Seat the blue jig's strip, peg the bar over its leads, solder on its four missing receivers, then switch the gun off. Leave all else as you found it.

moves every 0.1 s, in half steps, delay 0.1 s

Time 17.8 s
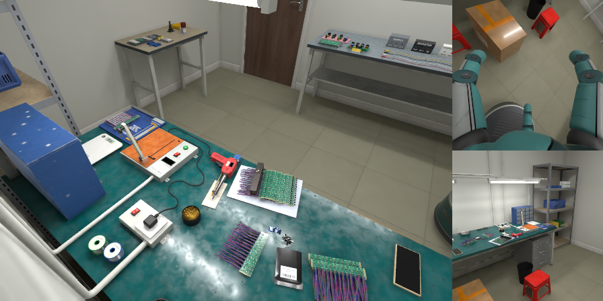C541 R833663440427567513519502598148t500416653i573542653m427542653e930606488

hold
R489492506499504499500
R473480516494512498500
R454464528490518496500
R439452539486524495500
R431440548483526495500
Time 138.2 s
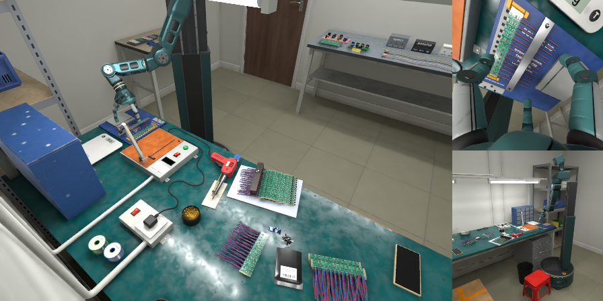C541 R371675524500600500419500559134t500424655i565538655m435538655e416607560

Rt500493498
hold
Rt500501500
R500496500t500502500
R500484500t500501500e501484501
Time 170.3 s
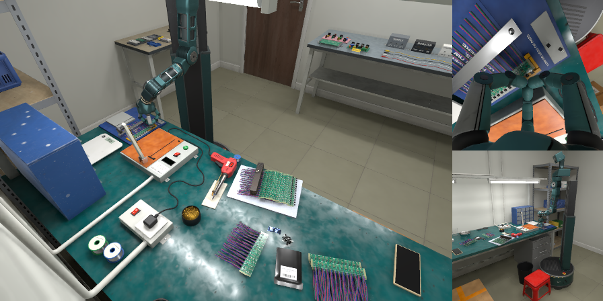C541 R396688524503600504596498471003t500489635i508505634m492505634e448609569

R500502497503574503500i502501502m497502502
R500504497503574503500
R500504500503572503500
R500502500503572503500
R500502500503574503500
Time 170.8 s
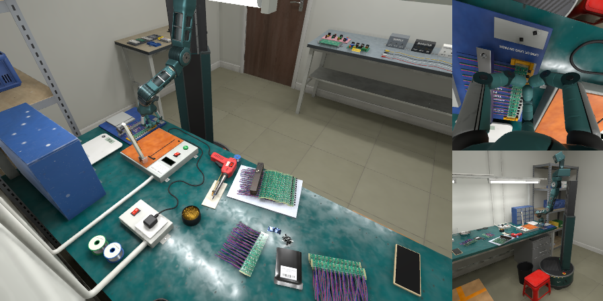C541 R397689524503600504555502416007t500488636i510506636m489506636e440606558

R500502500503574503500
R500502500503574503500
R499502499501574501500
R500502500501574501500
R500500500503574503500
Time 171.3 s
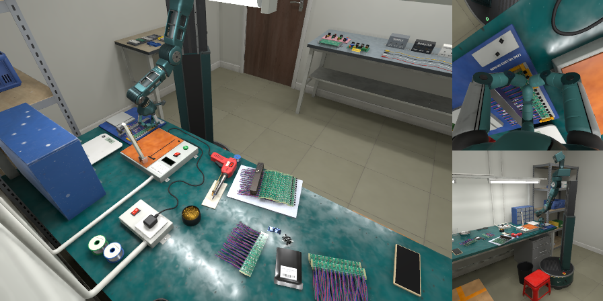C541 R397690524503600504488504401007t500488636i510506636m489506636e431602549

R500500500502572504500
R499502501502572504500
R499504501503574503500
R499502499503574503500
R500502500502574504500
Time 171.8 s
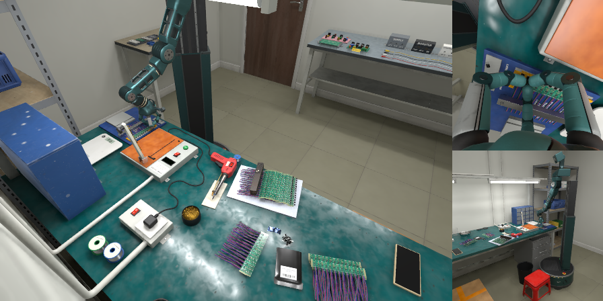C541 R397690524503600505427505432007t500488636i510506636m489506636e423599548

R500502503500572503500
R500502503501572501500
R500502500503574503500
R500504500502574504500
R500504500502574504500
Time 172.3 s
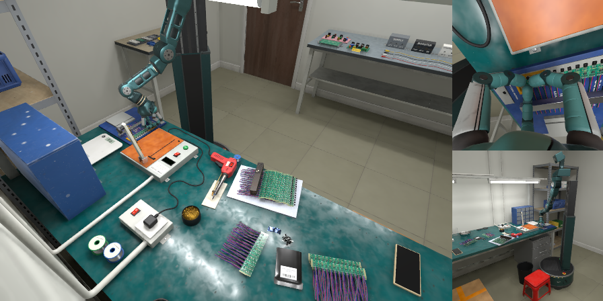C541 R397691524503600505400503495007t500488636i510506636m489506636e423601554

R501504501503574503500
R500504503502572504500
R499504501500568503500
R500502500501542501500
R500500500500514500500
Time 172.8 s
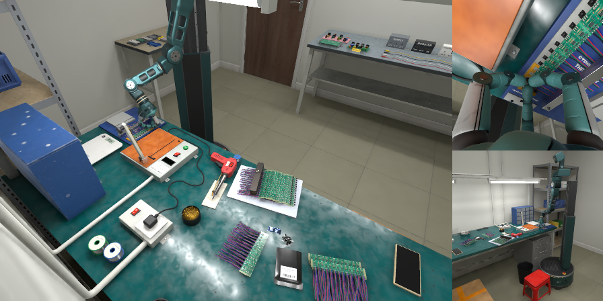C541 R396692524503600504418500557007t500488636i510506636m489506636e430605562

R500500500
hold
hold
R500504500
R499506499
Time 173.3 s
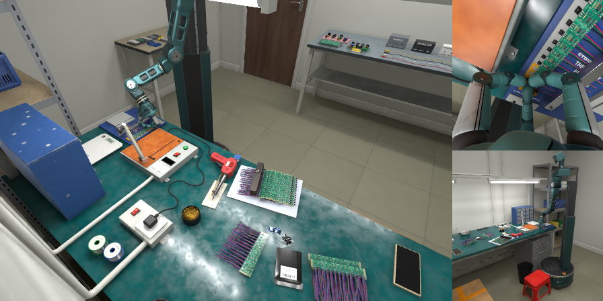C541 R397692524504600504419500559007t500488636i510506636m489506636e431605563

R499504499
R500504500
R500504500
hold
hold
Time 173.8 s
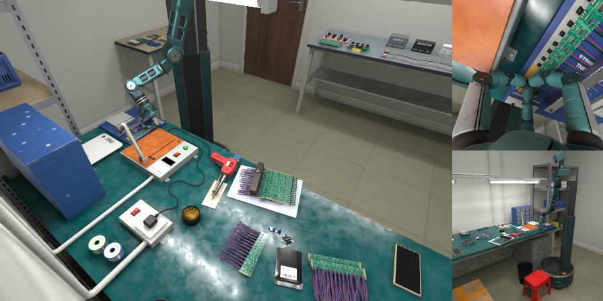C541 R396693524504600504419500558007t500488636i510506636m489506636e430605562

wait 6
Rt500505500i496498500m504498500
hold
Rt500505500i496498500m504498500
Rt500500499i499500500m501500500
Rt500501498i498499498m502499498
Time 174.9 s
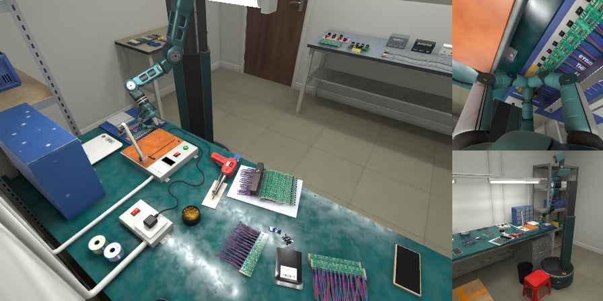C541 R396693524503600504419500558001t500491637i508504637m492505637e430605562

hold
hold
hold
R500498500t500501500i499499500m501500500
Rt500500501i500500501
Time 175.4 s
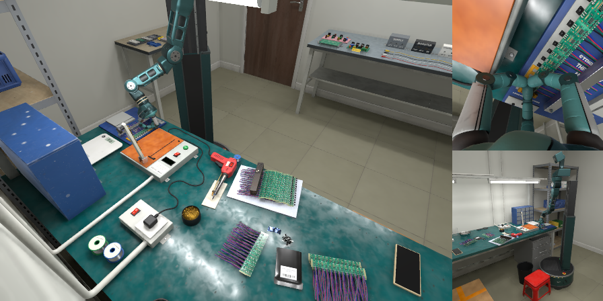C541 R396693524504600504419500558002t500491636i508504636m492505636e430605562

Rt500499500i501501500m499501500
Rt500497500i503502500m497502500
Rt500495500i505503500m496502500
Rt500496500i504502500
Rm498501500
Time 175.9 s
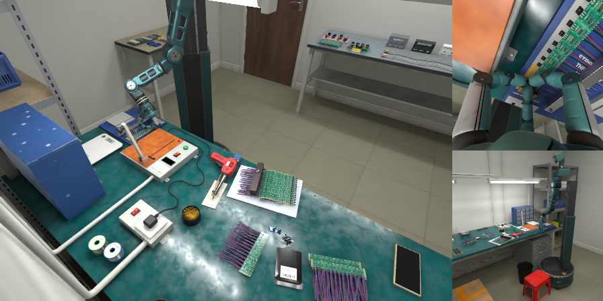C541 R396693524504600504419500558009t500487637i511506637m489506637e430605563

hold
R500498500
R500496500
R500490500
R501484501
R501478501
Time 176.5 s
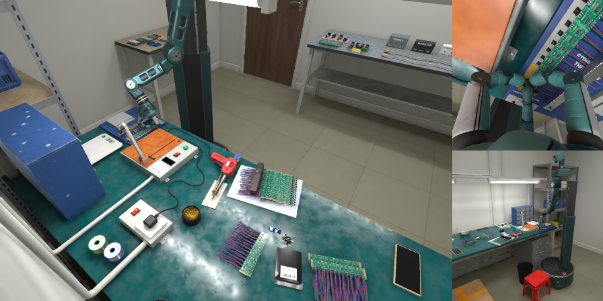C541 R396692524503600504419500558012t500486637i512507637m487507637e430605563

R500476500
R500480500
hold
hold
hold
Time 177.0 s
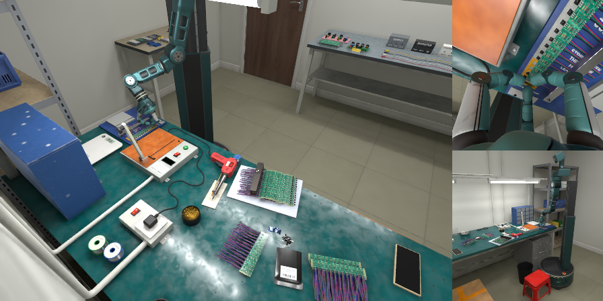C541 R397687524504600504419500558012t500486637i512507637m487507637e433606564

hold
hold
R500500497
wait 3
R500508500500478500500t500502499i498499499m502499499
R500514500499456499500t500504498i495497497m504497497
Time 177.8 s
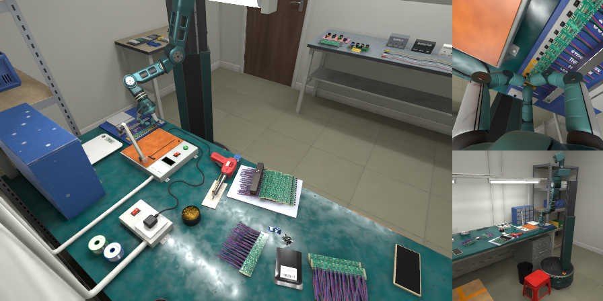C541 R396687524503600504419500558012t500486637i512507637m487507637e433606564

R500514500499448499500t500501499i498499499m502499499
R499514499499448499500t500500501i500500501m500500501
R497514500500450497500t500499501
R499512501500456497500
R500508500499474499500
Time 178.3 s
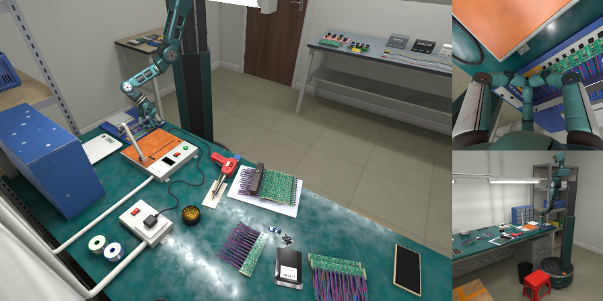C541 R396691524503600504402502517008t500488636i510506636m490506636e425602557

hold
hold
hold
R501502501
R503504503
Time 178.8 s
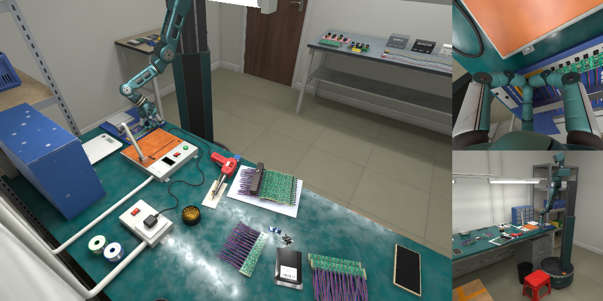C541 R396692524503600504400503506008t500487636i510506637m489506636e423601555

R501504501
R500504500
hold
hold
hold
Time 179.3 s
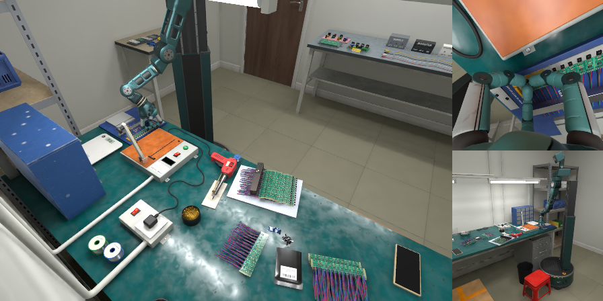C541 R396693524503600504400503506008t500487636i510506637m489506636e423601555

hold
hold
R501500501
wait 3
Rt500505500i495497500m504498500
hold
Rt500505500m504497500
Rt500501500i499499499m501500500
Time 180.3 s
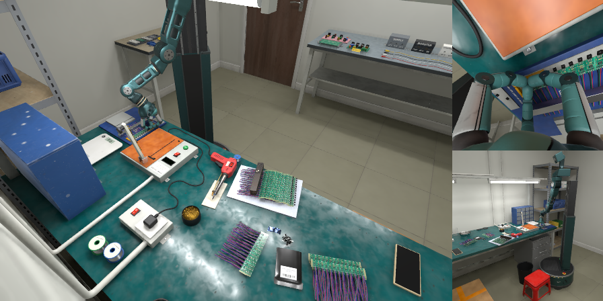C541 R397693524503600504400503506002t500491636i508504637m492505637e423601555

Rt500501498i497498497m502499497
Rt500501498m502499497
Rm502499498
R500500500i498499498
hold
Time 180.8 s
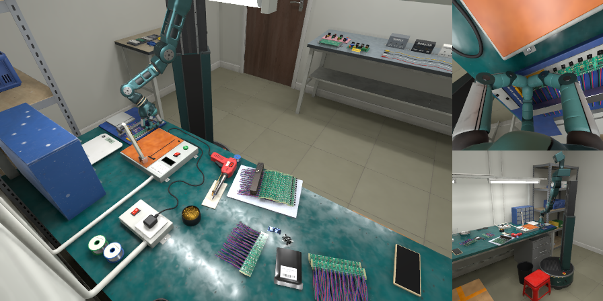C541 R397693524503600504400503506002t500491636i507504637m491505636e423601555

hold
R500498500
R500496500
R501494501
hold
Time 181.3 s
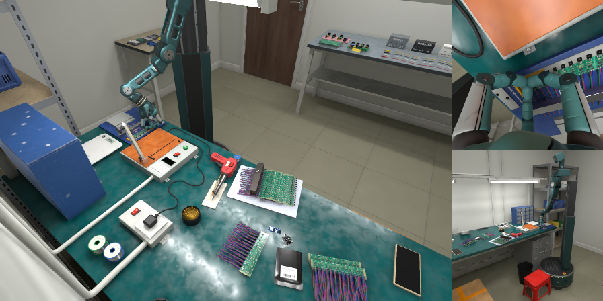C541 R396693524503600504400503506002t500491636i507504637m491505636e423601555

R500498500
hold
hold
R500498500501516501500
R500498500501532501500
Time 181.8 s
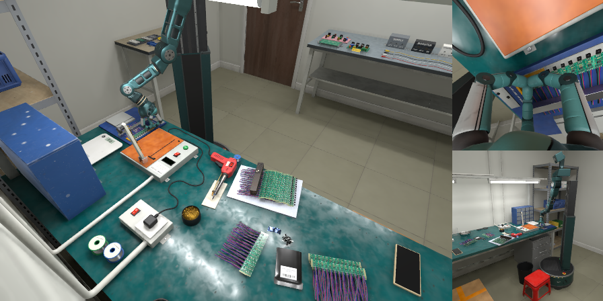C541 R397692524503600504400503507002t500491636i507504637m492505636e424602556

R500500500501538501500
R500500500501538501500
R500500500500536503500
R501500501500536503500
R500500500500538503500
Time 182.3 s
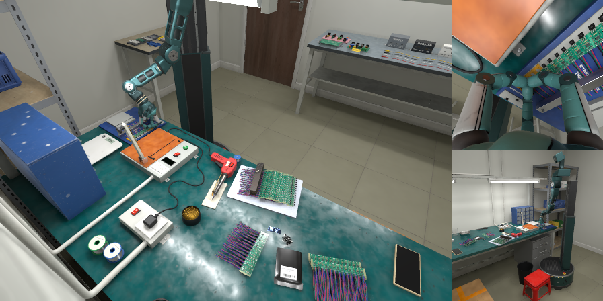C541 R397692524503600504409501541002t500491636i507504637m492505636e428604560

R500500500501534501500
R500500500500520500500
hold
hold
hold
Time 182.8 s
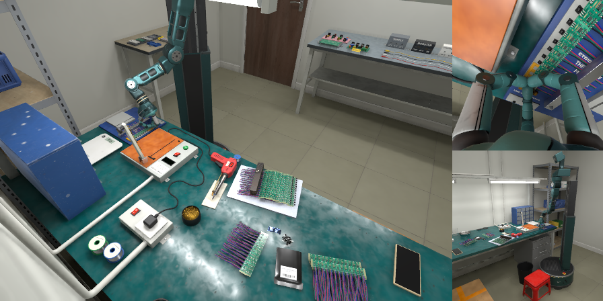C541 R397692524503600504419500558001t500491636i507504637m492505636e431605563

hold
R500504497
R498506496
R499504499
R500504500500502500500
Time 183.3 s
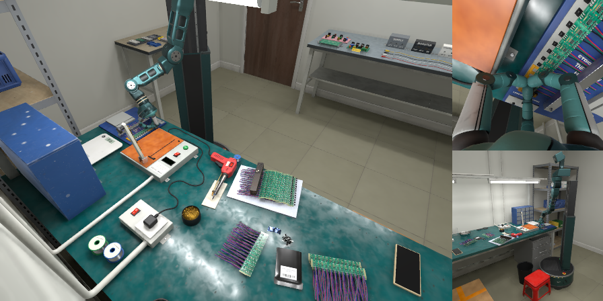C541 R396693524503600504419500558002t500491636i507504637m492505636e430605563

hold
hold
hold
Rt500501500i499499499m501499499
Rt500499500i499500500m501500500
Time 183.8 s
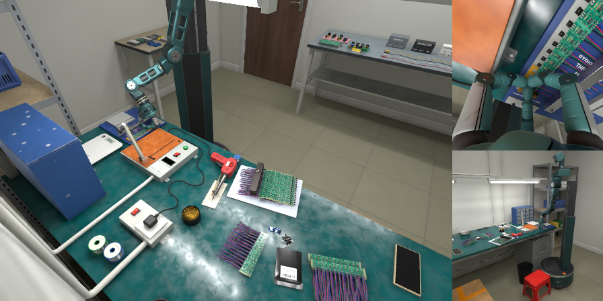C541 R396693524503600504419500559002t500491636i508504637m492505636e430605563

Ri501501500m499501500
hold
Rt500499500i502501500
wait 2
Rt500505500i495497500m504497500
hold
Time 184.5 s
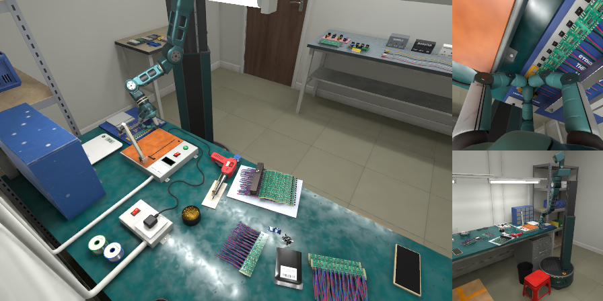C541 R396693524503600504419500559005t500489636i509505637m491505637e430605563

Rt500505500m504497500
R500500500t500501498i497498497m503498497
hold
hold
hold
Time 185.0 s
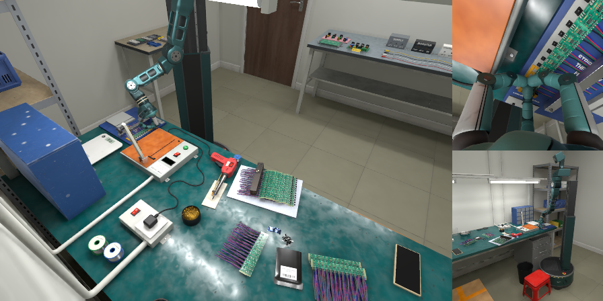C541 R396693524503600504419500559001t500491637i508504638m492505637e430605563

hold
Ri498499498m502499498
Rt500501500i499500500m501500500
Rt500499500i501500500m499500500
Rt500498500i501501500m499501500
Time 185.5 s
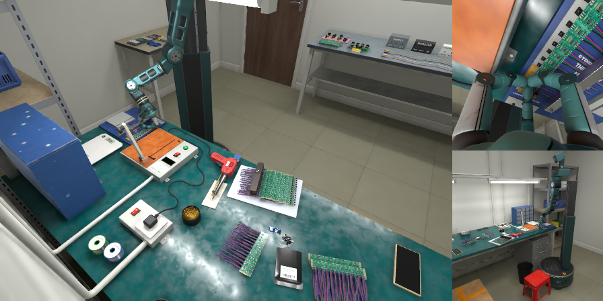C541 R396693524503600504419500559002t500491637i508504637m492505637e430605563

Rt500496500i504502500m497502500
Rt500495500i505503500m496502500
Ri504502500
Ri502501499
R500498500
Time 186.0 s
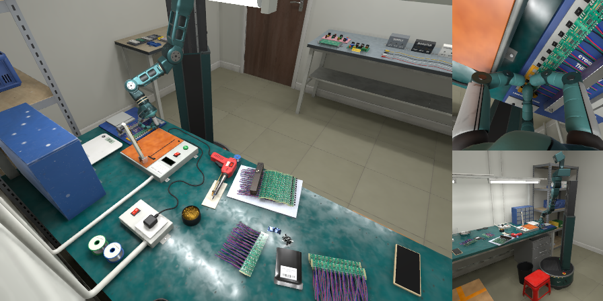C541 R396693524503600504419500559011t500486637i512507637m488507637e430605563

R500496500
R500494500
R501488501
R501480501
R500476500
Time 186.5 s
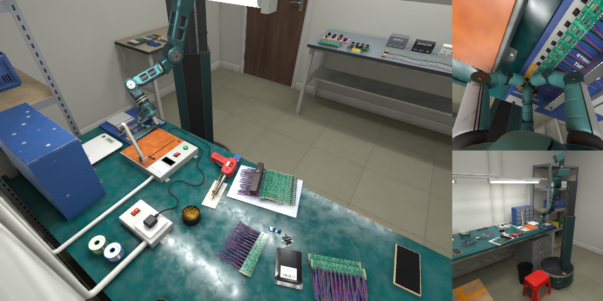C541 R396692524503600504419500559012t500485637i512507636m488507637e431605563

R500476500
R500486500
hold
hold
hold
hold
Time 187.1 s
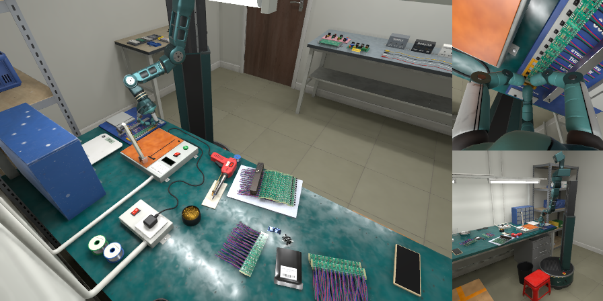C541 R396687524503600504419500559012t500485637i513507636m488507637e433606564

hold
R499500499
hold
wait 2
R507500519499494501500
R512500540499488501500
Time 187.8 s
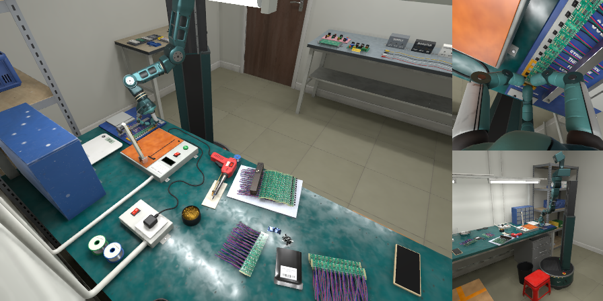C541 R396687524503600504419500558012t500485637i513507636m488507637e433606564

R515500556496480502500
R518502561495476503500
R516502554495482503500
R511502539499488501500
R506500521
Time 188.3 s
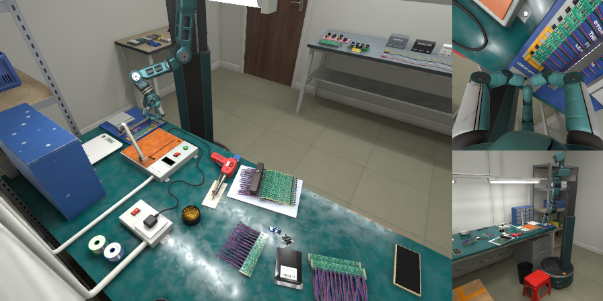C541 R400687537500600500411500545012t500485637i513507636m488507637e440608571

R502500504
R500500500500500500500
hold
hold
hold
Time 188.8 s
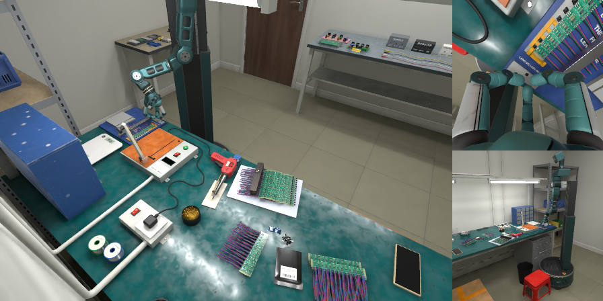C541 R400687540500600500410500543012t500485637i513507636m488507637e442609572

hold
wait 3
R500514500
R500528500
R500530500
R501526501
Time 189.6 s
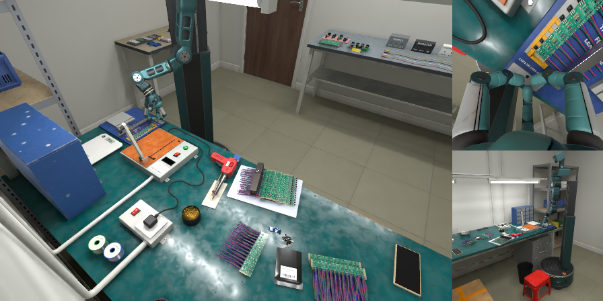C541 R400690540500600500410500543012t500485637i513507636m488507637e441608571

R501516501
hold
hold
hold
R500500500
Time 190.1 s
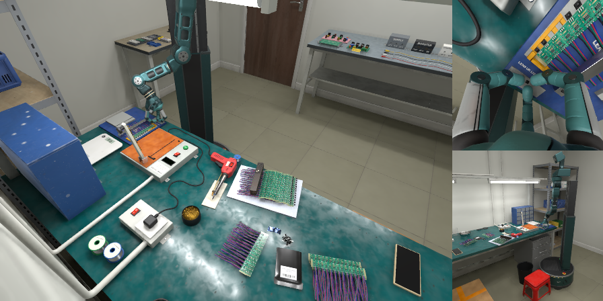C541 R400694540500600500410500543012t500485636i513507636m488507636e439608571

R500498500t500501500
hold
R500498500
hold
Rt500499500
hold
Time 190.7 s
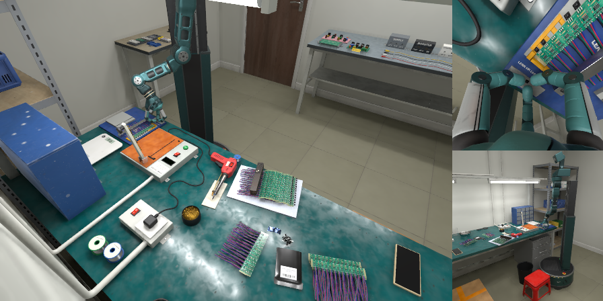C541 R400693540500600500410500543012t500486636i513507636m487507637e440608571

hold
Rt500505500i496498500m505497500
hold
Rt500505500i496497500m505497499
Rt500505500i495497500m505497499
Rt500505500
Rt500501499i499499499m502499499
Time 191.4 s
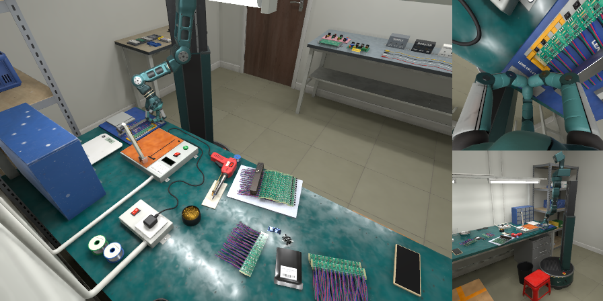C541 R400693540500600500410500543002t500491637i508505637m492504637e440608571

Ri498499497m502499497
hold
Rt500501498i498499498
hold
hold
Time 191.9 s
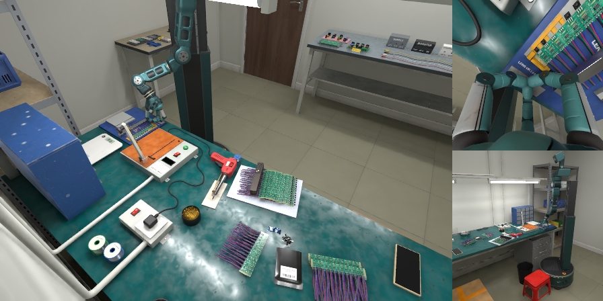C541 R400693540500600500410500543002t500491637i508505636m492504637e440608571

hold
R500484497
R496468489500502500500
R488470463504512498500
R479482436505520497500
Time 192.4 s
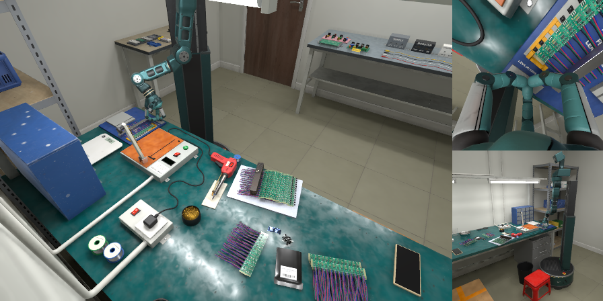C541 R400690539500600500410500543002t500491636i508505636m492504636e441608571

R474496424505522497500
R476508428504520496500
R484520451501514499500
R492526479500506500500
R498518496
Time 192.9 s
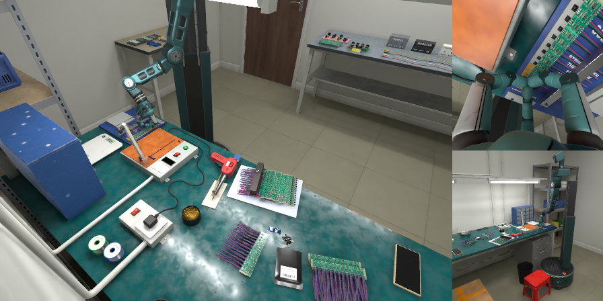C541 R395689523503600504418500557002t500491636i508505636m492504636e430605562

R500504500
hold
hold
hold
R500502500
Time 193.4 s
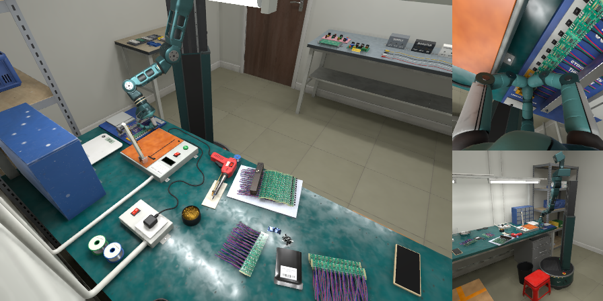C541 R395692521503600504419500559002t500491636i508505636m492504636e428604561

R500506500
hold
R500502500
R500502500
hold
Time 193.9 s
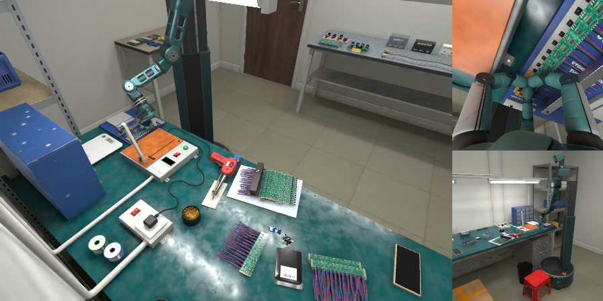C541 R395693521503600504419500558002t500491636i508505636m492504636e427604560

hold
Ri499499499m501499499
Rt500501500i499500500m501500500
Rt500499500i501500500m499500500
Ri501501500m499501500
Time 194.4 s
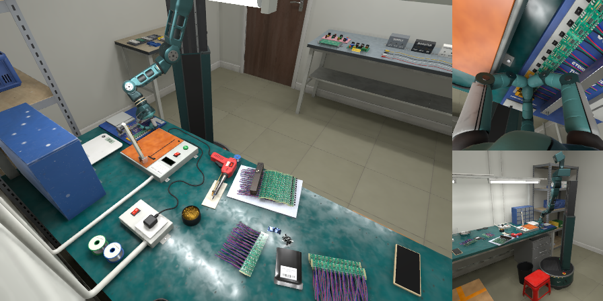C541 R395693521503600504419500558002t500491636i508505636m492504636e427604560

hold
R500498500m499501500
hold
Rt500499500
hold
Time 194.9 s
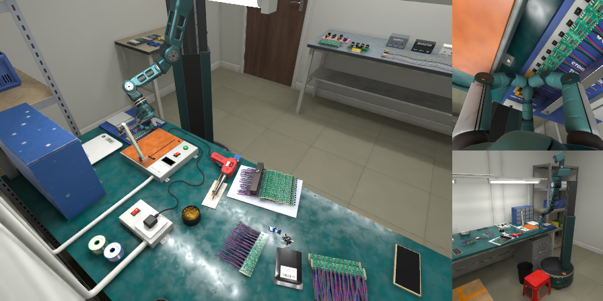C541 R395693521503600504419500558005t500489636i509505636m491505637e427604560

hold
hold
R501500501
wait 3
Rt500505500i496498500m504497500
hold
Rt500505500i496497500m505497500
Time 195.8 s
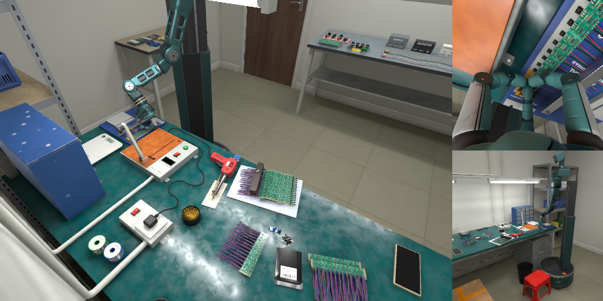C541 R395693521503600504419500558005t500489636i509505636m491505637e428604561

Rt500501498i498499497m502499497
Ri498499497
hold
hold
hold
